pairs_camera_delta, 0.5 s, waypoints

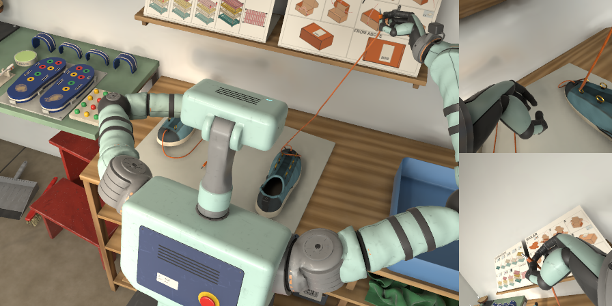R 335 -300 1025, -89 -28 35, 44 -69 57, 0, tips 15 31 90, 16 45 92, 5 38 52. L 62 -58 1485, 30 78 55, -40 63 -67, 6, tips 15 -26 90, 15 -53 92, 5 -36 62. Base. Camera 1123, 5 -72 -70

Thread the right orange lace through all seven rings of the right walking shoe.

R: position x=+61 y=+88 z=+17 rotation rx=-3.9 ry=+9.2 rz=+1.6 thumb thumb_x=+2 thumb_y=+15 thumb_z=-9 index index_x=+4 index_y=-15 index_z=-12 middle middle_x=+0 middle_y=+0 middle_z=+0 | L: position x=+1 y=+0 z=+0 grip=+1 thumb thumb_x=+0 thumb_y=+0 thumb_z=+0 index index_x=+0 index_y=+0 index_z=+0 | base forward=+0 left=+0 turn_left=+0.0
